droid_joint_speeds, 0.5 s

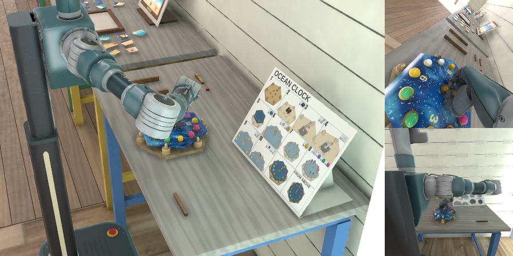R joints 72 72 -97 128 93 -44 -41, 346 -128 45, 2 -1 -100, 5 100 -1, 0, tips 16 36 105, 20 53 106, 7 45 63, -10 44 56, -22 41 51. Torso joints 733. Base. Camera -152 -1587 1049, 30 78 -55, 93 -36 0

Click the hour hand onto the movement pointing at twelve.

[0.00, 0.01, 0.01, 0.01, 0.00, -0.01, 0.01, 1.00, -0.003, -0.013, 0.007, -0.002, 0.009, 0.004, 0.000, 0.000, 0.004, 0.000, -0.003, 0.004, 0.000, 0.000, 0.000, 0.001, 0.000, 0.000, 0.000]
